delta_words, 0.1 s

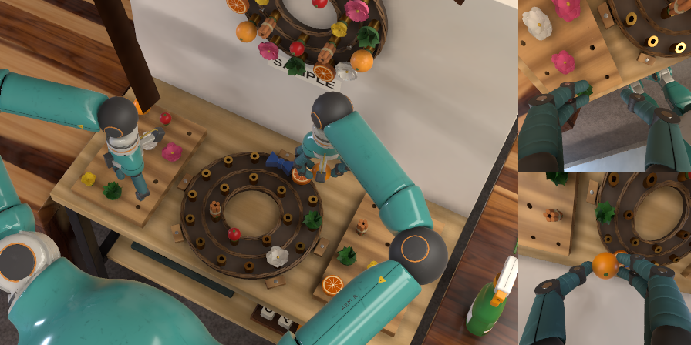R 151 1468 886, 1 100 9, -99 0 14, 31, tips 0 -24 145, 12 24 146, -12 24 146. L -227 1496 869, 0 100 1, 53 0 -85, 45, tips 0 32 145, 12 -30 146, -12 -30 146. Base. Camera 2428, 1 86 51, 100 -2 0

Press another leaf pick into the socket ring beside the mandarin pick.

R left 43 away 33 cw 6 close 15t500506498i500495499m500497499 L left 34 down 3 away 15 cw 6 close 1t500500500i500500500m500500500
